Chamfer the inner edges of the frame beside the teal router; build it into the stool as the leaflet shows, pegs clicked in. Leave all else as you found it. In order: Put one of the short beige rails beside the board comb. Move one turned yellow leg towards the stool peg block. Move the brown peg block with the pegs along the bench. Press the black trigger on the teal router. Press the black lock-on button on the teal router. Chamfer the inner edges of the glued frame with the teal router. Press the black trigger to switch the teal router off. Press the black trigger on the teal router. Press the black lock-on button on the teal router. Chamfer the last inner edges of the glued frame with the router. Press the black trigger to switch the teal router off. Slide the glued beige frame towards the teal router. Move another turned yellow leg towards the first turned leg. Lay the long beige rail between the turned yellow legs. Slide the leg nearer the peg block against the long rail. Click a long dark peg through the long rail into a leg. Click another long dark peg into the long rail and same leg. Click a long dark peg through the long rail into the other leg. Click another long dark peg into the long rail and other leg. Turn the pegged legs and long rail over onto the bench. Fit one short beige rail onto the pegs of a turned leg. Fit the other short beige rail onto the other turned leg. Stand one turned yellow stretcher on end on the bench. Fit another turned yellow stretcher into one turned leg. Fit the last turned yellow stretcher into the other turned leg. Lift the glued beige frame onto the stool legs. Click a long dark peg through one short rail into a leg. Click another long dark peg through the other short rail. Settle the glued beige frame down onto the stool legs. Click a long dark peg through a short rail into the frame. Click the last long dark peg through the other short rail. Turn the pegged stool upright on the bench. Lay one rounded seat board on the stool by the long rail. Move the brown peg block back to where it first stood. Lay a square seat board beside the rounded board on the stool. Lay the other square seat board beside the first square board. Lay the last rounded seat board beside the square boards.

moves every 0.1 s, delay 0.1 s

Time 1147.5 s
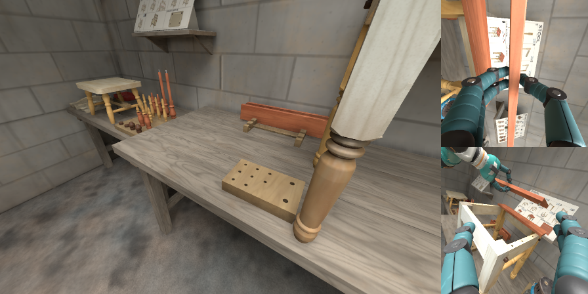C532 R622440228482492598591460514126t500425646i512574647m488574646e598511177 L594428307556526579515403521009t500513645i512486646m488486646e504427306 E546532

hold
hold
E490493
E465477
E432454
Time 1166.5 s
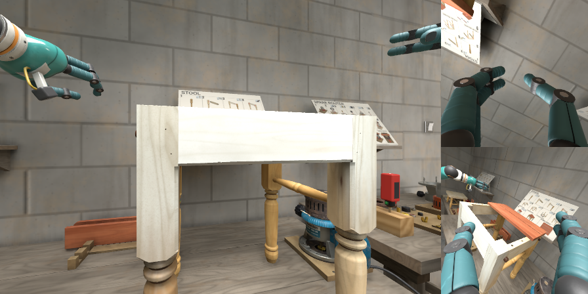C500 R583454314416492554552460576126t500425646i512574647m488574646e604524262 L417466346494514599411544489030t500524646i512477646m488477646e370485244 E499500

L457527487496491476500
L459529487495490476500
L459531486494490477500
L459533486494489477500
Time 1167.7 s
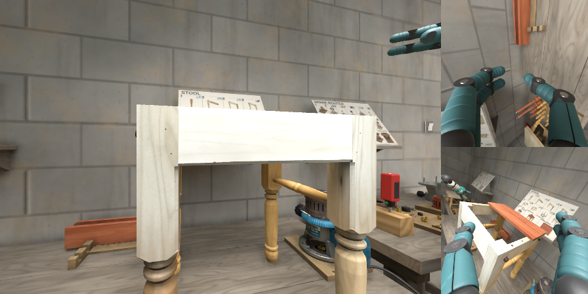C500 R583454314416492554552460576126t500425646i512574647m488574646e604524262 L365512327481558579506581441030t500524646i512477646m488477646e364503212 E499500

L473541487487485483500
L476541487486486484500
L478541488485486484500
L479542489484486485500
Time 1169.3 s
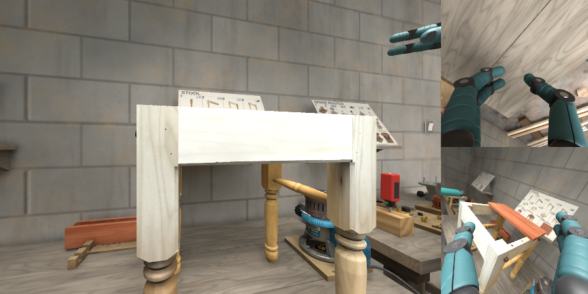C500 R583454314416492554552460576126t500425646i512574647m488574646e604524262 L342566313502600504580501440030t500524646i512477646m488477646e375507244 E499500

B501503496
B501507490
B502511483
L499501500 B504515476
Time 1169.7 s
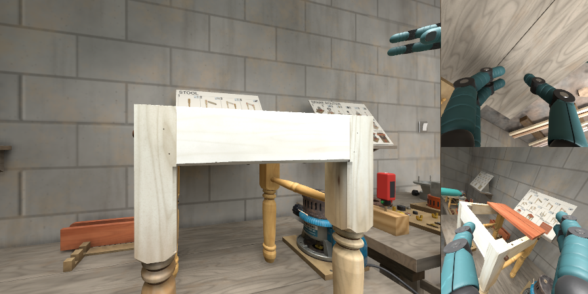C500 R583454314416492554552461576126t500425646i512574647m488574646e604524262 L342566313502600504580501440030t500524646i512477646m488477646e375507243 E499500

B505520469
B505524463
B506526458
B507529454
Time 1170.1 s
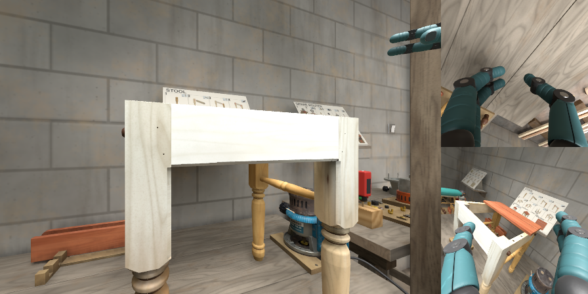C500 R583454314416492554552460576126t500425646i512574647m488574646e604524263 L342566313502600504580501440030t500524646i512477646m488477646e376507242 E499500

B508532450
B509534447
B509535445
B509536443
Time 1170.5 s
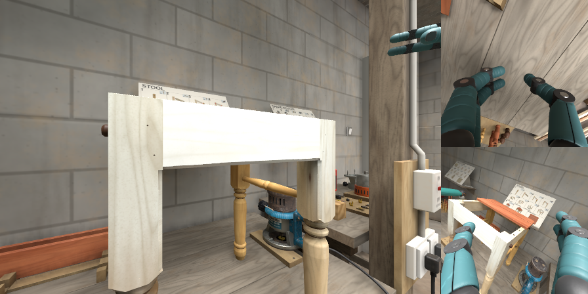C500 R583454314416492554552460576126t500425646i512574647m488574646e604524263 L342566313502600504580501440030t500524646i512477646m488477646e376507241 E499500

B509536442
B509536444
B509535446
B508533448
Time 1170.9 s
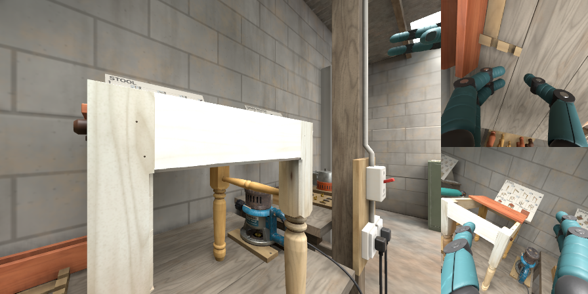C500 R583454314416492554552460576126t500425646i512574647m488574646e604524263 L342566313502600504580501440030t500524646i512477646m488477646e376507241 E499500

B508531450
B507529454
B506526458
B505523464
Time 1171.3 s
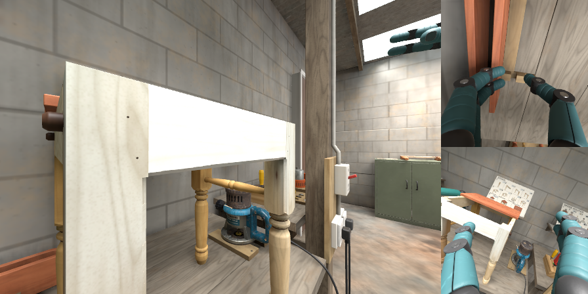C500 R583454314416492554552460576126t500425646i512574647m488574646e604524263 L342566313502600504580501440030t500524646i512477646m488477646e376507242 E499500

B504519471
B503515477
B503510484
B502506491
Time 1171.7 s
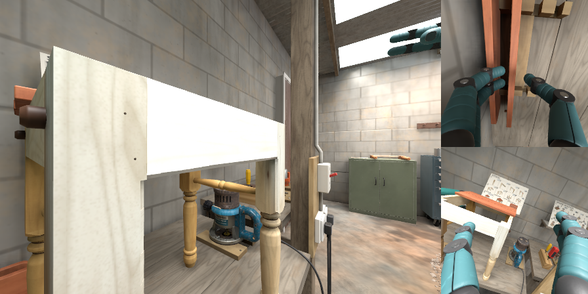C500 R583454314416492554552460576126t500425646i512574647m488574646e604524262 L342566313502600504580501440030t500524646i512477646m488477646e376507243 E499500

hold
hold
hold
hold
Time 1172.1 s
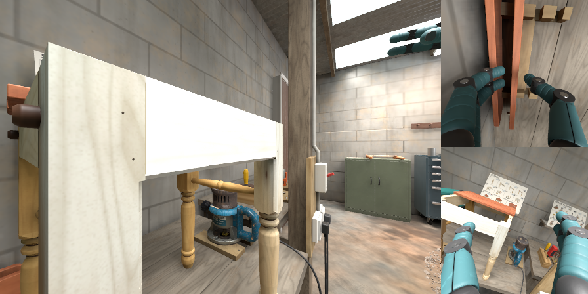C500 R583454314416492554552460576126t500425646i512574647m488574646e604524262 L342566313502600504580501440030t500524646i512477646m488477646e375507244 E499500

hold
E501500
E513506
E540518
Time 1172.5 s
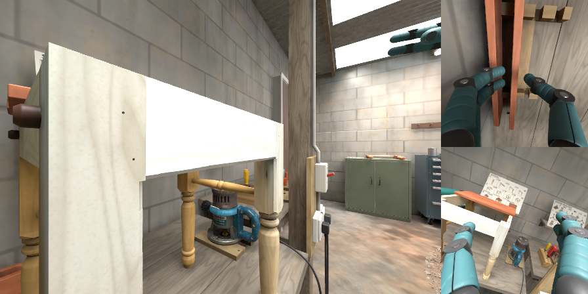C500 R583454314416492554552460575126t500425646i512574647m488574646e604524261 L343566314502600504580501440030t500524646i512477646m488477646e375507245 E499500

E573534
E604548
E623557
E627558
